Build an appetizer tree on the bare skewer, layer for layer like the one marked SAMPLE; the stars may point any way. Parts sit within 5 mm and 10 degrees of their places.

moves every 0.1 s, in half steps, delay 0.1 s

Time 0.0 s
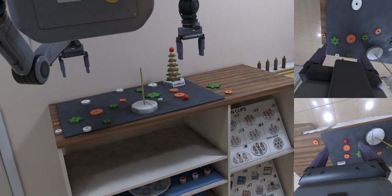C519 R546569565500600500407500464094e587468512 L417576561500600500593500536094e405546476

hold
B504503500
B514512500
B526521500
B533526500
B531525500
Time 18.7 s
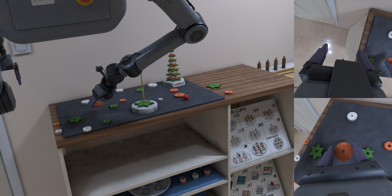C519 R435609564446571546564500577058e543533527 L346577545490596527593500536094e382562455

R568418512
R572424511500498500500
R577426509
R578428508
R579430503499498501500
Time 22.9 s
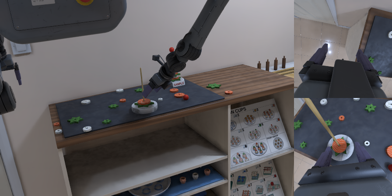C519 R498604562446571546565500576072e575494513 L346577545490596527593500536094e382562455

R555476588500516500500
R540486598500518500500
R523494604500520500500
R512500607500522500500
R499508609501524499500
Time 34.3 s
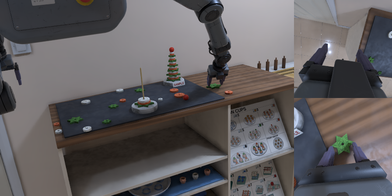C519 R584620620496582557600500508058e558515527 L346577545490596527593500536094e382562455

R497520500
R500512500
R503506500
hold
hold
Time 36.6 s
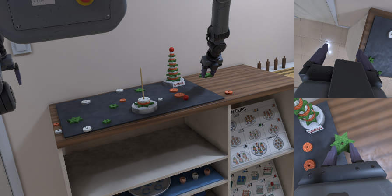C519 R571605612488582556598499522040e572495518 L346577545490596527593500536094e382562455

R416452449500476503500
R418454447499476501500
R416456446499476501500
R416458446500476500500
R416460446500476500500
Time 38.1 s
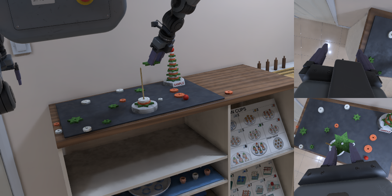C519 R502571566458582539567499574040e580469501 L346577545490596527593500536094e382562455

R461500474500494500500
R481502488500496500500
R494500497
hold
hold
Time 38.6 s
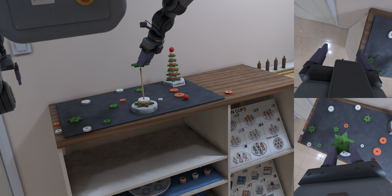C519 R492570559455582536562500578040e579472503 L346577545489596527593500536094e382562455

R500504500
R499510501
R499520501
R500528500
R501536499
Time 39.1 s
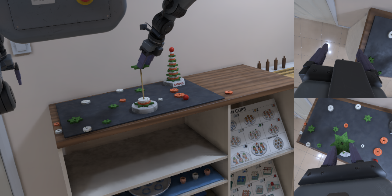C519 R492573560455582536562500578040e579473505 L346577545490596527593500536094e382562455

R501548499
R500566500
R500582500
R500590500
R500590500
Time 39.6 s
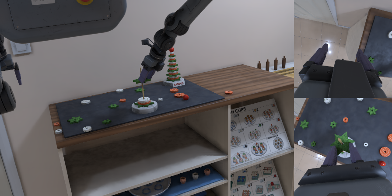C519 R492591560455582536562500578040e577483510 L346577545489596527593500536094e382562455

R500578500
R500562500
R501544499
R500528500500500500515
R500514500500500500514
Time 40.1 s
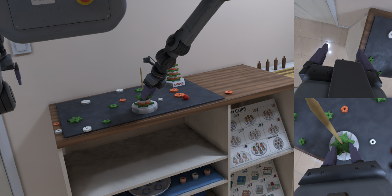C519 R492609560455582536562500578040e573496515 L346577545489596527593500536094e382562455

hold
hold
hold
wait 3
R512478490
R526456484
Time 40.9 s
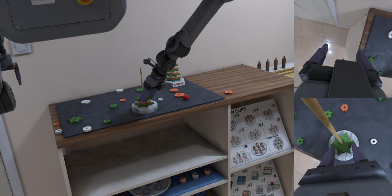C519 R492610560455582536562500578054e572497516 L346577545490596527593500536094e382562455

R544458497500504500500
R551470518500508500516
R565482548500516500500
R576494571500524500500
R579504583500528500500
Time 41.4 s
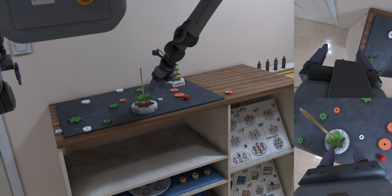C519 R505601563458582539568500574061e577485511 L346577545490596527593500536094e382562455

R576512586500532500500
R572524584500536500500
R567538583500536500500
R556552578501534499500
R546562565501532499500
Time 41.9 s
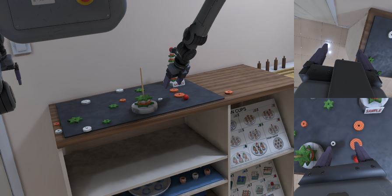C519 R525606586471582549587501549070e575490514 L346577545490596527593500536094e382562455

R529556539500522500500e477546525
R515540517500512500500
R504520507
hold
R500500497501500499500
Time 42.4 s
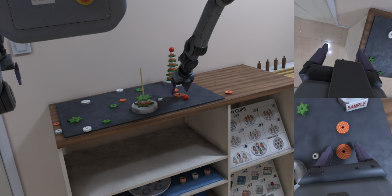C519 R533618596480582554594501533070e570501519 L346577545489596527593500536094e382562455

hold
R500500500
R499502501
R500510500
R499518499
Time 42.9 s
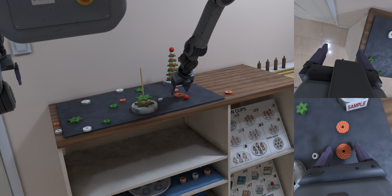C519 R533618596481582554594500533070e570501519 L346577545490596527593500536094e382562455

R499518499
R500512500
hold
hold
R500500500500500500478
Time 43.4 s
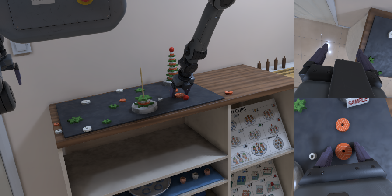C519 R533622596481582554594500533070e569503519 L346577545490596527593500536094e382562455

hold
hold
hold
hold
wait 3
R499478499500498500500
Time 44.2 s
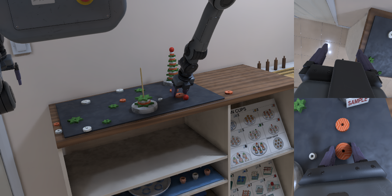C519 R532622596481582554594500533051e569503519 L346577545490596527593500536094e382562455

R496452496500494500500
R485428486500488500500
R470414474500480500500
R458412463500476500500
R449416458499476501500
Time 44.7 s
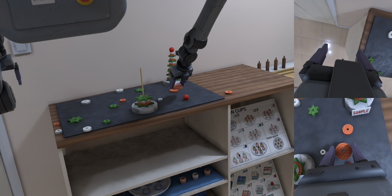C519 R529607592476582553591499542051e574492515 L346577545490596527593500536094e382562455

R444420455499474501500
R441422455499474501500
R436426454499476501500
R435430452500476500500
R431434451500476500500
